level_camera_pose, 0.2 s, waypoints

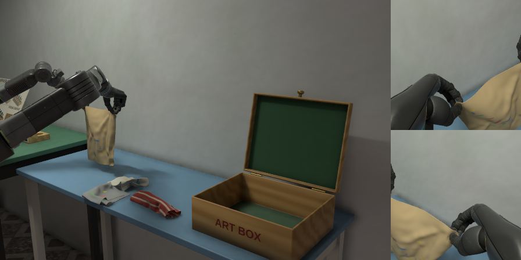R -338 337 1649, -6 95 32, 56 -23 79, 0, tips 17 45 122, 23 56 125, 6 52 123, -10 43 56, -22 42 51. L -491 337 1776, 32 95 0, -67 22 -71, 0, tips 16 -44 122, 24 -55 124, 6 -53 123, -10 -43 56, -22 -42 50. Base. Camera 615, 0 25 97, 100 1 0
R415584662494595532556477579000t500500500i500500500m500500500r500500500l500500500 L377584694532595500433522429000t500500500i500500500m500500500r500500500l500500500 B500500500

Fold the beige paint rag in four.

R418586665495595531556477580000t500512494i498491497m499496498l501499500 L379586698532595502434524429000t502486494i498507497m500506497r499500501l501501501
